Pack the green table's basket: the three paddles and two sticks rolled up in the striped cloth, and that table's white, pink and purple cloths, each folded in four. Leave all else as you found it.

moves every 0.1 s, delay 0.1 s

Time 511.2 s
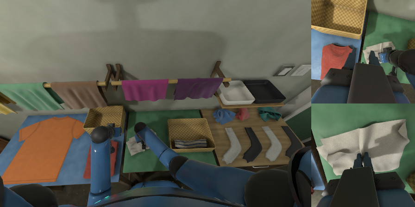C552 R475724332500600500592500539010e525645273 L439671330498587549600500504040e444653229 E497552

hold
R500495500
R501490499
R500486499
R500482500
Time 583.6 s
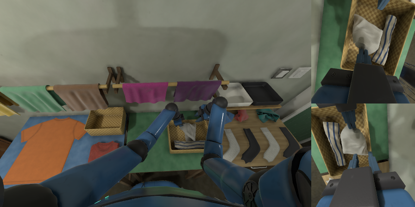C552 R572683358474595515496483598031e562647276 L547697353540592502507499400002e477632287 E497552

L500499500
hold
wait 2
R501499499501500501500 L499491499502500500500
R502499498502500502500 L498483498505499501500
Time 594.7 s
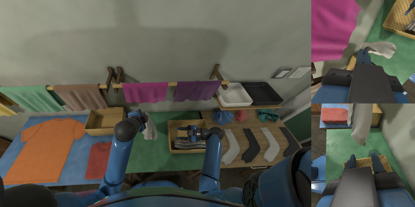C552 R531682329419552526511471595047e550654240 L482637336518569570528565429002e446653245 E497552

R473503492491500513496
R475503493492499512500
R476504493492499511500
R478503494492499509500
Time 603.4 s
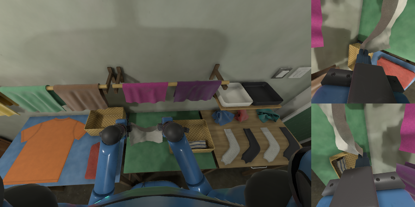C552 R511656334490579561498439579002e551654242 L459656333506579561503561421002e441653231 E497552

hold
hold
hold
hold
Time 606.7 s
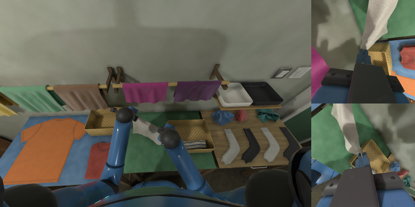C552 R512662326498584555551454572002e554654238 L464662354498584554448545428002e447652254 E497552

R500506493497509505500 L513505511497509505500
R500505494498509505500 L512505509498509505500
R500505495498508505500 L512505508498508505500
R500504495498507504500 L511504508498507504500
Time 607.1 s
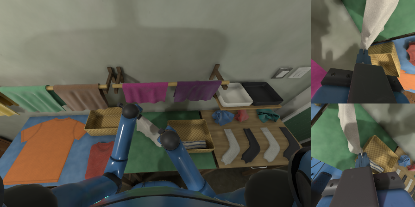C552 R512665323499586552563461567002e556653237 L468665358498586551437539433002e450651260 E497552

R500504495498506503500 L510503506498506503500
R500503496498505503500 L508503505499505503500
R500502497499504502500 L505502504499504502500
R500501498499502501500 L503501502
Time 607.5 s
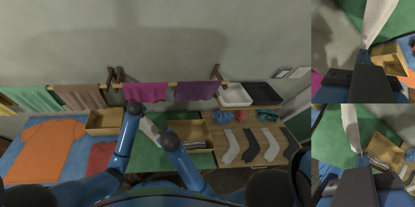C552 R512667321499587549573467560002e556653236 L473667361498587549427532440002e452650264 E497552

L501500501500501500500
hold
hold
hold
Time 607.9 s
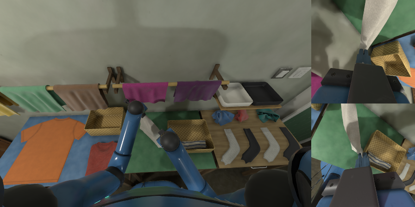C552 R512667320499587548574468559002e556653236 L474667362499588548426532441002e452649265 E497552

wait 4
R500496499501500500500 L500496499501500501500
R500492499502500501500 L501492498502500501500
R501490498503500501500 L501490498502500500500
R502489498503501500500 L501489498503500500500
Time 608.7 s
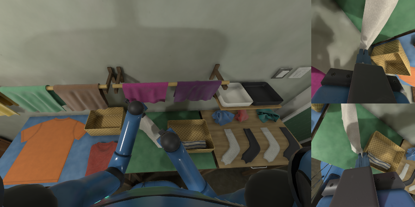C552 R512665320498586550574468559002e556653236 L474665361498587550425532442002e452650264 E497552

R501488498503501500500 L501488498503500501500
R501489498503500501500 L501489497502500501500
R501492498 L501491498502500500500
R500494497501500500500 L501495497
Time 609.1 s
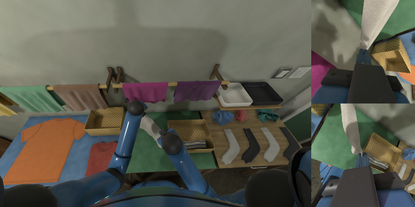C552 R513660319498584554575465557002e557653235 L475660360498584553425534443002e452650264 E497552

R498498496 L499499496
R496503496499500500500 L496503496499500500500
R495507495498500500500 L494506495498500500500
R493508494497500500500 L493508494497500500500
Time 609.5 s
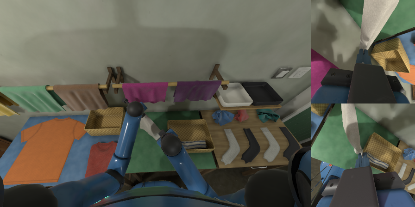C552 R511660317498584554575466557002e558653235 L474660359498585553425534443002e452650263 E497552

R492509493497500500500 L492510493497500500500
R491511492497500500500 L491511492497500500500
R490512490497500500500 L491512491497500500500
R490513490496500500500 L490513490497500500500
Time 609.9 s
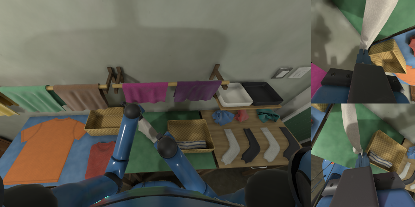C552 R508664315498586550574468558002e558653236 L471664356498587550426532441002e450651260 E497552

R489515489496500500500 L488514489496500500500
R488515489496500500500 L488515489496500500500
R488516489496500500500 L488516489496500500500
R488516489496500500500 L488516489496500500500
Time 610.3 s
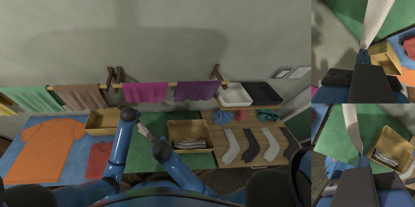C552 R503671310499589545574470560002e559653236 L466671352498589545426529440002e448652256 E497552

R488515489496500500500 L488516489496500500500
R488515489496500500500 L489516489496500500500
R488515489496500501500 L489515489496500500500
R489516489495500501500 L488516489496500500500
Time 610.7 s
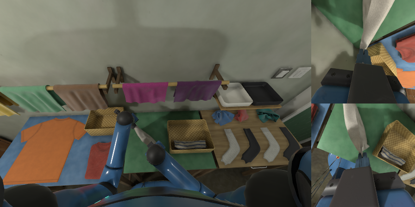C552 R497679305499592540574474562002e558653237 L460679346498592539426524438002e446653251 E497552

R488517488495500500500 L488517488496500500500
R487517488495500500500 L487517488495500500500
R487517488495500500500 L487518488495500500500
R488517488495500500500 L487517489495500500500
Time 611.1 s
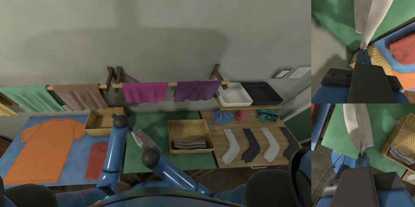C552 R492687300499595533575479563002e557653239 L454687341498595532426520436002e444653247 E497552

R489516489495500500500 L489515489495500500500
R490514491496500500500 L490514490496500500500
R492511492497500500500 L492512492497500500500
R494508494497500500500 L494508495498500500500
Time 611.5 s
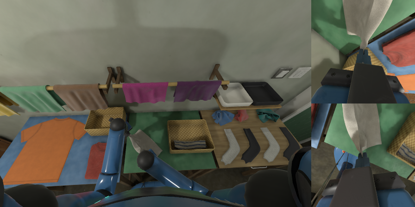C552 R487694295499596527575483564002e555654240 L449694336499597526426516435002e444654244 E497552

R497504497 L497504497
R499501499
hold
hold
hold
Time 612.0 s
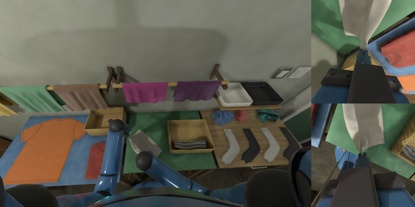C552 R485695294499597525575484565002e554654241 L448695335499597525426515435002e443654243 E497552

R503502504499499500500 L502502503499499500500
R507505508499498500500 L504505506498498499500
R510507510498497500500 L505506508498498499500
R511507511498497499500 L507507509498498499500
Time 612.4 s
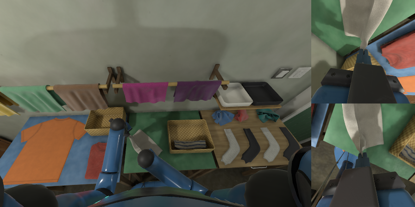C552 R488697296499597523573485566002e555654241 L449697337499597523427515433002e444654245 E497552

R511508512498497499500 L508508510498498499500
R512509513498497499500 L507509510497497499500
R512510512497498500500 L507509510497498500500
R511510511497499500500 L508509510498499500500
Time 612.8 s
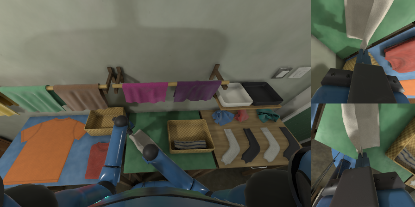C552 R493701302499598519570487570002e554654240 L452701342499598519430513430002e444653251 E497552

R510510510498499500500 L508510509498499499500
R509511510498500500500 L507511509497500499500
R510512509497500499500 L508512510497500500500
R510513509497500500500 L508513509497500500500
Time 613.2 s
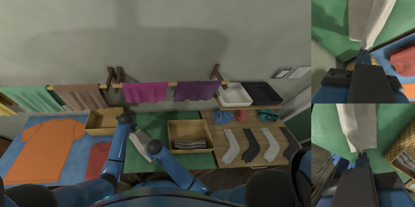C552 R497705306499599516569489571002e554654240 L455705345500599515430511429002e445652257 E497552

R509514509497500500500 L508514509497500500500
R509514509497500500500 L508514509497500500500
R508514508498500500500 L507514508498500500500
R508515507498500500500 L507514508498500500500
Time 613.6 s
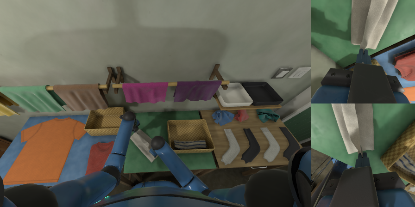C552 R502712310499599510569493572002e552654241 L460712350500600510430507429002e447650264 E497552

R508516507497500500500 L507516507498500500500
R507517507497500500500 L506517506497500500500
R506518507498500499500 L506518506497500500500
R506518507498500500500 L506518506498500500500
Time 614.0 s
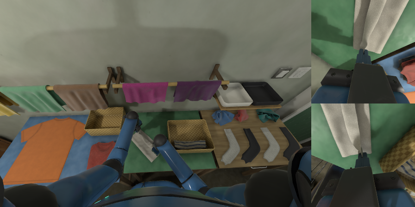C552 R505720313499600506569496572002e550654244 L462720353500600506430504428002e449648271 E497552

R505515505498500500500 L504515505498500500500
R504511504 L503511504
R502506502499500500500 L502506501
hold
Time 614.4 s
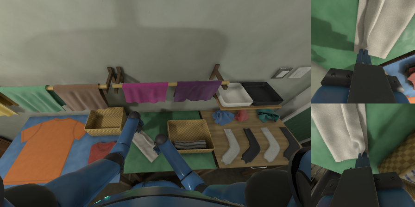C552 R507726315500600504569498572002e549654246 L464726355500600503430502428002e450645277 E497552

hold
hold
L499501500
hold
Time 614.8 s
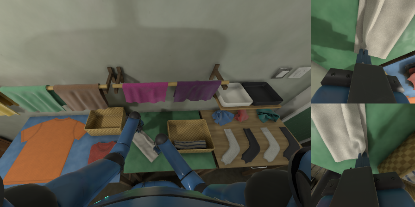C552 R507726316499600503569498572002e549654247 L465726355500600504430502428002e450645278 E497552

hold
R501500500500500500510 L500501500500500500510
R501500501500500500520 L500502500500500500519
R501500501 L500502500
R502500502500500500532 L501501502499500500524
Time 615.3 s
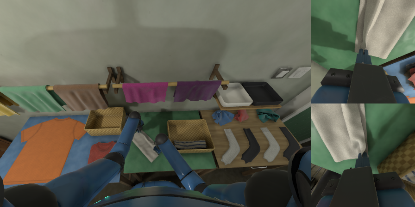C552 R507726316500600503569498572002e549654247 L465726355500600504430502428009e451644278 E497552

L501500502
R502500501500500500521 L501500502500500500507
R502500501 L501500502
R502499501 L501499501
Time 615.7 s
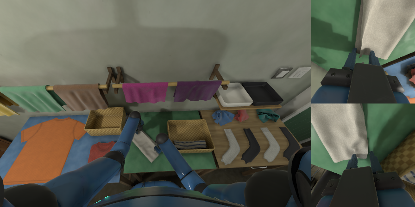C552 R508726316500600503569498572040e549654247 L465727356500600503430502428041e451644279 E497552

R501493501501500500500 L501494500
R501487501 L501487501501500500500
R501483500501500500500 L501482501
R501481500502500500503 L500481500501499500500
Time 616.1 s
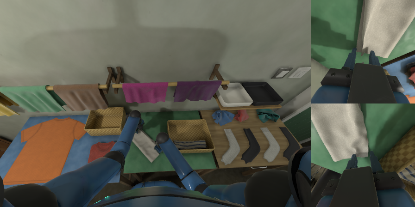C552 R509723317499600504569497572040e549654246 L466724357500600503430502428041e451644279 E497552

R500483502502499500503 L499483499502498499500
R498486504501497500503 L498487497502497499500
R496488506501494500500 L497489495501494499500
R495489507501491501500 L496490493501491499500
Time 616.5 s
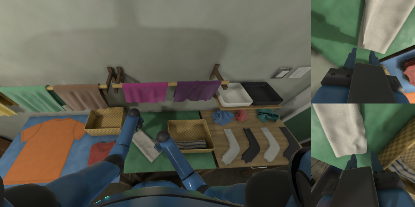C552 R509716318499600507568496573043e549654245 L465716356501600506432505426041e450646275 E497552

R495490509501488501500 L494489491502489498500
R495489510502487501500 L493489489502487497500
R493489511503485501500 L493490488502485497500
R492490513502483501500 L492491487502484497500
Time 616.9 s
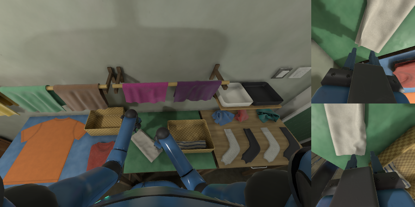C552 R506711322497600508554495584043e548654247 L463712352503600509446509416041e448649268 E497552

R493491513502483501500 L491492486501483496500
R492492513503482501500 L491492487501483496500
R492492513503482501500 L491492487501483496500
R492492513503482501500 L491492486501483495500
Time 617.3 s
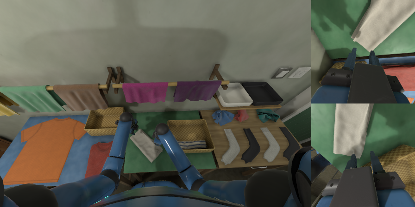C552 R503707328492599511530492595043e546653251 L459708347505599513470514406041e446651260 E497552

R492493513503483501500 L492493486501484496500
R493494511503485501500 L492494487500485496500
R494494510503486501500 L493495489500486496500
R495495509502488500500 L494496491501488497500
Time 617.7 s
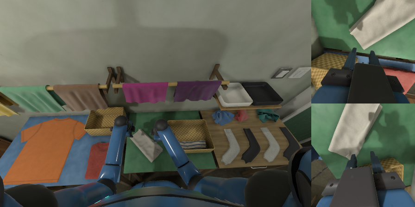C552 R500704333488598513505488599043e544653256 L455704341509598515495516401041e444653252 E497552

R496496507502490500500 L495496493500491498500
R497496506502493500500 L496496495500493498500
R498498503501496500500
hold
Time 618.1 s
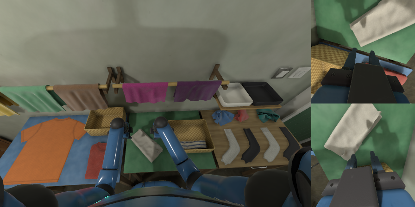C552 R498702337486598514489485598043e543652258 L453703337510598518511516402041e444653248 E497552

L500500500500500500500
hold
R500499500
L500499500
R500499500e500506501 Le500506501
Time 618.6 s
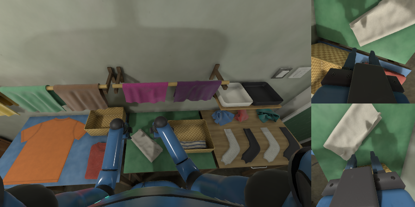C552 R497702337486598514488485598043e543652258 L452703337510598518512516402041e443653247 E497552

Re500511501 L500499500e500511501
Re499514502 Le500514502
Re499515502 Le500515503
R500499500e499517503 Le500517504
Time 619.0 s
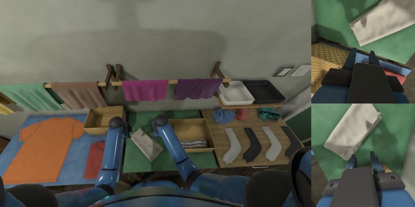C552 R498697337486598514488484598043e543651259 L452697337510598518512516402041e443652248 E497552

Re498518504 Le500518504
Re498518504 Le500519505
Re498518504 Le500518505
Re498516504 Le500517505
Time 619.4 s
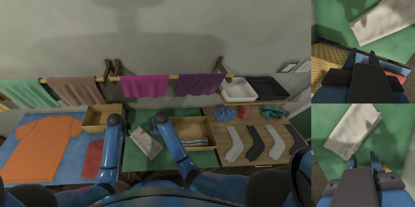C552 R498689337486598514488484598043e542651260 L452689337510598518512516402041e444652249 E497552

R500500500e498514504 Le500514505
Re498511503 Le500511504
R500501500 L500501500
Re500504501 Le500504501
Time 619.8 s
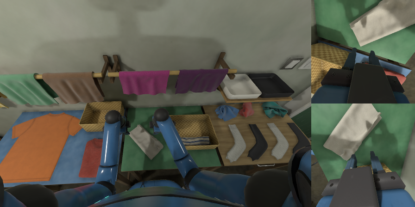C552 R498683337486598514488484598043e541651262 L452683337510598518512516402041e444653251 E497552

hold
hold
hold
hold
R494503503499496500500 L501503500499496499500
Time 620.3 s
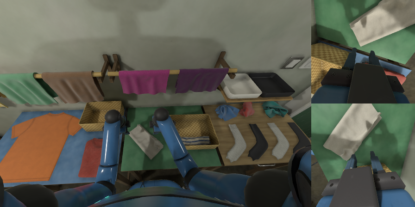C552 R498682337486598514488484598043e541651262 L452683337510598518512516402041e444653252 E497552

R488506507497492499500 L501506501499492498500
R484508510497490499500 L501508502499490497500
R481510511497488499500 L501509502498488496500
R479511512496486500500 L501511502498487496500
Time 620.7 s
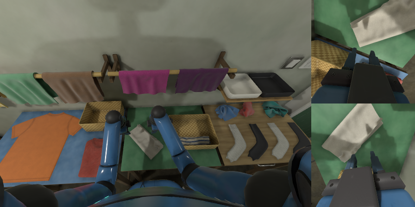C552 R493685340485599509478488597043e538650267 L453685338511598517522515404041e444653252 E497552

R477511513495485500497 L502511503498486496500
R477511513495485500500 L502512502498485496500
R476511513496485501500 L502511503498485496500
R477511513496485501500 L502511502497485496500
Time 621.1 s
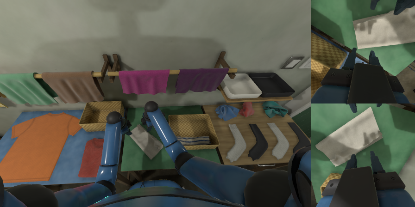C552 R484689345485599500459494591043e531644278 L453689339513598517541510409041e443653252 E497552

R478511513496486502500 L501511503498486497500
R480510512497487502500 L501510502498487497500
R482508511497489502500 L502508502498489497500
R486506508498491502500 L501506501498491498500
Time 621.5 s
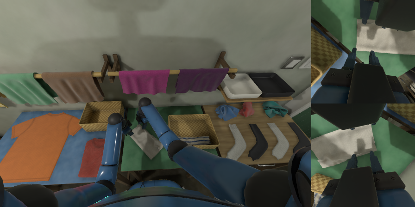C552 R473695351484598488438499578040e523636289 L454695340515598516562503422041e444653252 E497552

R490505506499493501500 L501505501499493498500
R494502503
hold
R500500500500500501500
